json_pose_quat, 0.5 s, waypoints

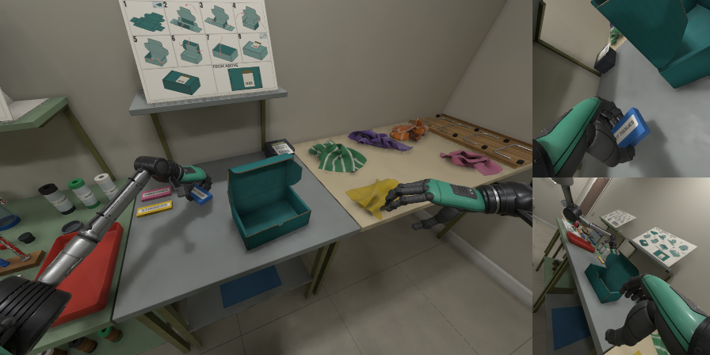R 429 -308 187, 16 46 -88, 26 83 48, 70, tips 15 4 124, 21 89 125, 4 89 125, -13 90 122, -27 92 108. L 585 285 75, 15 15 -98, -79 61 -2, 48, tips 15 -13 124, 21 -77 125, 4 -76 125, -13 -73 121, -28 -72 109. Base. Head 4 38. Camera 101 6 560, 77 6 -64, 7 -100 0
{"right": {"position": [0.429, -0.308, 0.187], "rotation": [0.044, 0.148, 0.957, 0.246], "gripper": 0.070, "thumb": [0.015, 0.004, 0.124], "index": [0.021, 0.089, 0.125], "middle": [0.004, 0.089, 0.125], "ring": [-0.013, 0.090, 0.122], "little": [-0.027, 0.092, 0.108]}, "left": {"position": [0.585, 0.285, 0.075], "rotation": [0.100, -0.438, 0.892, 0.037], "gripper": 0.048, "thumb": [0.015, -0.013, 0.124], "index": [0.021, -0.077, 0.125], "middle": [0.004, -0.076, 0.125], "ring": [-0.013, -0.073, 0.121], "little": [-0.028, -0.072, 0.109]}, "base": [0.000, 0.000, 0.000], "head": [0.071, 0.656]}

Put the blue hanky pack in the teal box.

{"left": {"position": [0.434, 0.203, 0.115], "rotation": [0.121, -0.682, 0.720, 0.037], "gripper": 0.034, "thumb": [0.015, -0.026, 0.123], "index": [0.021, -0.070, 0.124], "middle": [0.004, -0.072, 0.124], "ring": [-0.012, -0.073, 0.121], "little": [-0.028, -0.073, 0.109]}}
